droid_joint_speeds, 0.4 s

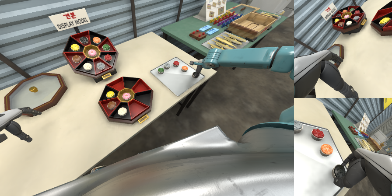R joints 90 70 -113 91 44 -51 87, 507 -509 30, 0 0 -100, 76 -65 0, 26, tips 15 18 124, 15 74 125, 6 44 69. L joints 109 93 -122 127 51 -46 46, 407 391 102, 0 0 -100, -100 5 0, 96, tips 15 12 123, 21 -105 124, 4 -105 125. Torso joints 337. Base. Head -19 57. Camera 124 -22 529, 51 -17 -84, -32 -95 0

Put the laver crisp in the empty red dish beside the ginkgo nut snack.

[0.15, 0.11, 0.09, 0.15, 0.12, -0.19, -0.18, 0.88, 0.000, 0.000, 0.000, 0.000, 0.000, 0.000, 0.000, 0.000, -0.012, 0.00, 0.00, 0.00, 0.00, 0.00, 0.00, 0.00, 0.00, 0.000, 0.000, 0.000, 0.000, 0.000, 0.000, 0.000, 0.000, 0.000, 0.000, 0.000, 0.000, 0.000, 0.00, 0.00]
